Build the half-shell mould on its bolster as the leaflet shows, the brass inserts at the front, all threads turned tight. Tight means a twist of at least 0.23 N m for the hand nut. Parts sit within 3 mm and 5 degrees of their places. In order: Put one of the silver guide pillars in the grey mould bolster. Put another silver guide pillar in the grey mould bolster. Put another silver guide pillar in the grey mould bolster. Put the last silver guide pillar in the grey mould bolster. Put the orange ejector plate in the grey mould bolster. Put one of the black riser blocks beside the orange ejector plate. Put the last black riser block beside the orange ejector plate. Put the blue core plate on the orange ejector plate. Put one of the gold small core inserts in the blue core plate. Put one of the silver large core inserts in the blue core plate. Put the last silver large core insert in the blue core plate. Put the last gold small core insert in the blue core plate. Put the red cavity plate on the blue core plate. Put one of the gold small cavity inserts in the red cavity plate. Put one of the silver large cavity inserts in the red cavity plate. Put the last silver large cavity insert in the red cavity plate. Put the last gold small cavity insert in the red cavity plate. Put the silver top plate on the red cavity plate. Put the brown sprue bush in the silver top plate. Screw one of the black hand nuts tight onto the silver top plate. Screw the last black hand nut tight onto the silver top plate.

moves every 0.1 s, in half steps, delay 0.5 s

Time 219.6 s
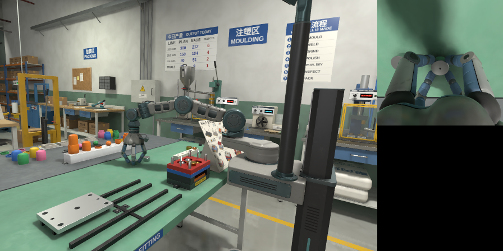C508 R425598537500600500403500477039t500471658i529500658m500529658r471500658e494516526

R534452477i470500483
R557450460m500470483
R577458449
R588466441498498500500
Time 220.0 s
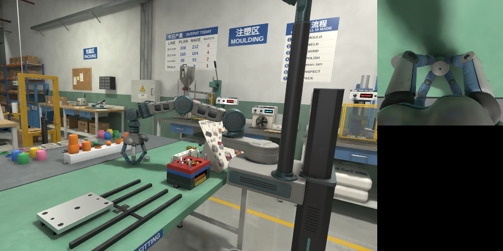C508 R425596537500600500403500477037t500472656i528500657m500528657r472500657e495515526

R590470439
R590470439500498498500
R590470439500498498500e575452483
R591470437
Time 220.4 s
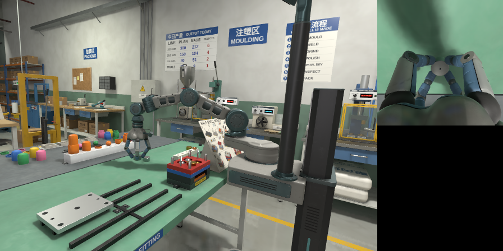C508 R436587530500600501403500477037t500472656i528500657m500528657r472500657e505501524

R592470439498498498500
R591470437
R589470437
R588470439498498498500
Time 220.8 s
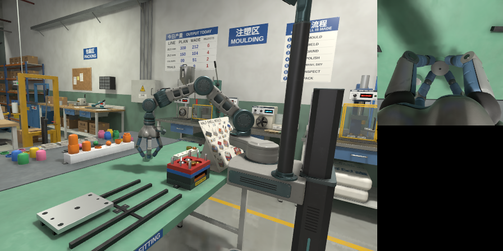C508 R457581516499600501403499475037t500472656i528500657m500528657r472500657e521488521

R588470439
R584472442
R577474447500498498500
R559484461
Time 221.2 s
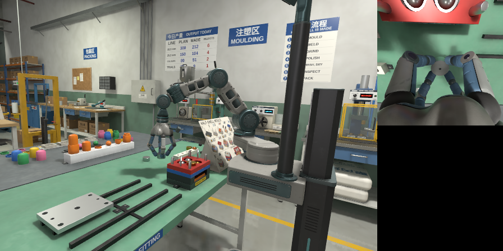C508 R473576504499600500403499475037t500472656i528500657m500528657r472500657e537479518

R536496475
R516504488
hold
R500500498
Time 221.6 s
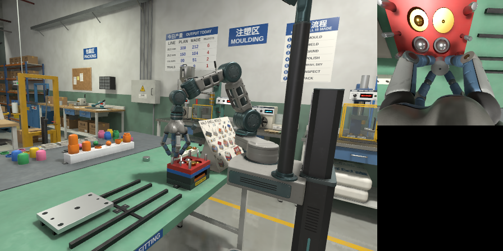C508 R492569491499600500404499473037t500472656i528500657m500528657r472500657e551472516

hold
hold
hold
R500508500
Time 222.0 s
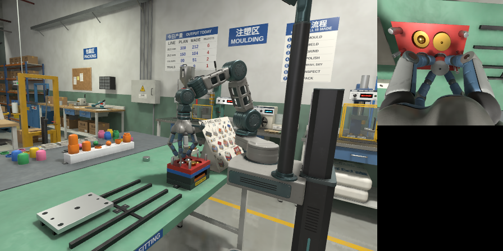C508 R495570489500600500404500473037t500472656i528500657m500528657r472500657e554471515

R500520498
R500526498
R500524498
R500520500
R502516500
R500510500
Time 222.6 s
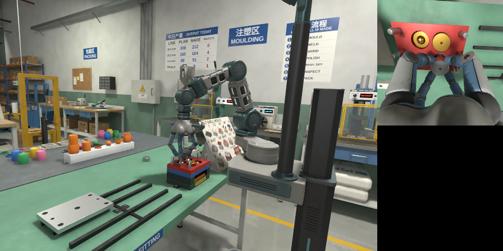C508 R495571489500600500404500473037t500472656i528500657m500528657r472500657e552471515

hold
hold
R502498500t500518492i470499483m499469482r531499483
hold
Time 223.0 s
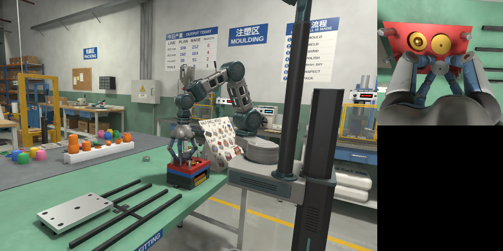C508 R495576489500600500404500473037t500472656i528500657m500528657r472500657e550472514

R502500500t500509497i484499493m500484493r516499493
Rt500501500i501500500m500501500r500500499
Rt500498500i502500500m500502500r498500500
Rt500496500i504500500m500504500r496500500
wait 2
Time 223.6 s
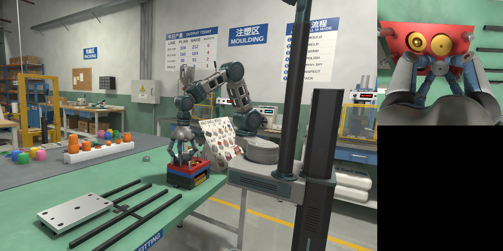C508 R495577489500600500404500473037t500472656i528500657m500528657r472500657e550473514

Rt500500499
Ri501500500m500501500
R498492500
R498482500
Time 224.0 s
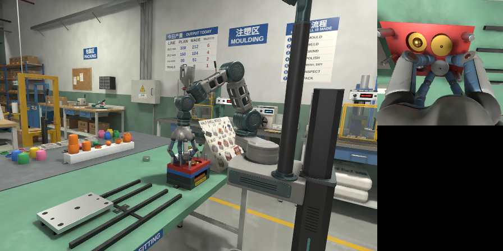C508 R496577489500600500404500473045t500467657i532500657m500532657r467500657e550473514

R500464502t500499501i502500500m500502500r498500500
R500448502t500498501m500502500
R490452515t500498501m500502500
R471478532t500498501i501500500
R453504553m500501500
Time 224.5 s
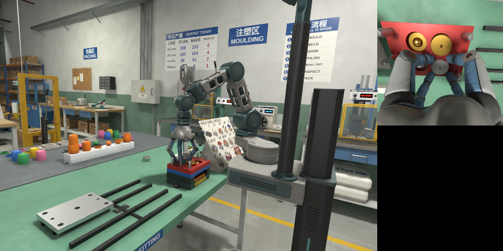C508 R495575489500600500404500473046t500468656i533500657m500533657r467500657e551472514

R439518569500502500500e464524513
R433522581
R432524585
R429526582500502502500
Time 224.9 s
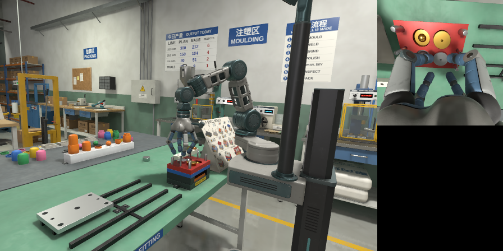C508 R493567492500600500404500473050t500466657i535500657m500535657r465500657e553471516

R429526582
R428524584
R428526584502502500500
R429526582
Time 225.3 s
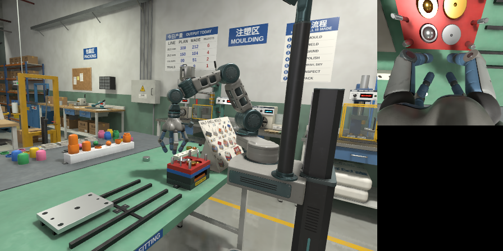C508 R478572510501600500403501474051t500465657i535500657m500535657r465500657e544476520

R429524582502502502500
R431524582
R431524582502502502500e441558531
R431524578
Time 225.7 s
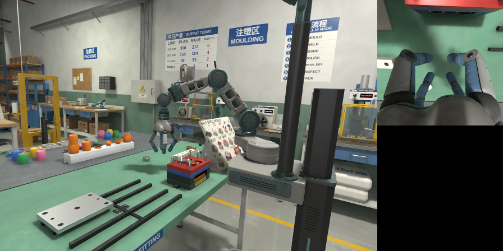C508 R465577525501600500403501475051t500465657i535500657m500535657r465500657e531483526

R436522573500502502500
R449518557
R466512539502502502500
R481506519
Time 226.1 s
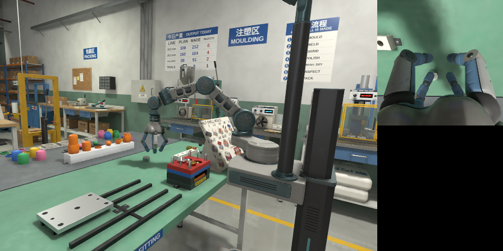C508 R451582542501600500403501476051t500465657i535500657m500535657r465500657e518493532

R493502507
hold
hold
hold
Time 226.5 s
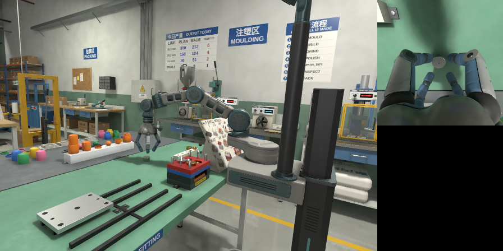C508 R440586555500600499403500477051t500465657i535500657m500535657r465500657e508503537

hold
R500510500t500497500i504500500m500503500r497500500
R500522500
R500540498t500497500i503500500r497500500
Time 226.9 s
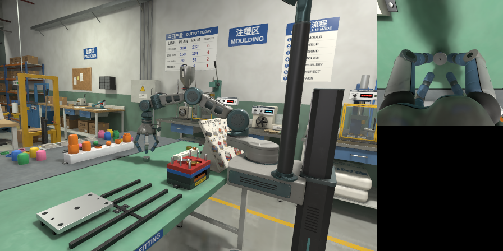C508 R439586556500600500403500477051t500465657i535500657m500535657r465500657e507504537

R500552498
R500546498
R502532500
R500516500500500500500
hold
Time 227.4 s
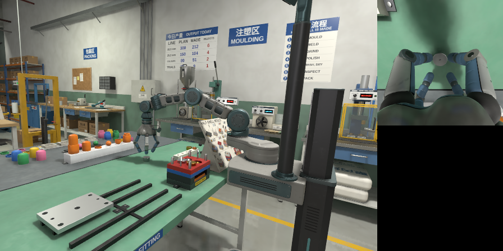C508 R439590555500600500403500477057t500462657i538500657m500538658r462500657e506506537

hold
hold
hold
hold
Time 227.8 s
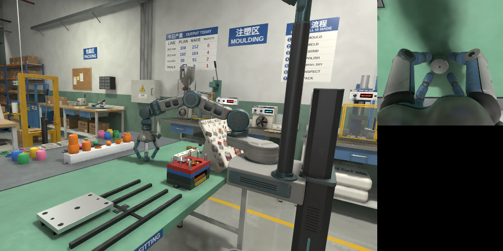C508 R439598555500600500403500477058t500461657i538500657m500538658r462500657e505509537

Rt500512500i489500500m500488500r511500500
hold
Rt500512500i488500500m500488500r512500500
Rt500501499i497500499m500497499r503500499
Rt500508495i487500493m500485492r514500493
Rt500512493i481500490m500479489r520500490
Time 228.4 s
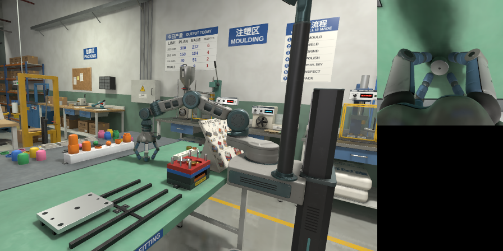C508 R439598555500600500403500477057t500462657i538500657m500538658r462500657e505509537

R502492500t500513494r520500490
R502480498t500514494i479500490m500477489r522500489
R510466487t500516493i476500488m500474487r525500487
R527454470t500518492i473500486m500471484r528500485
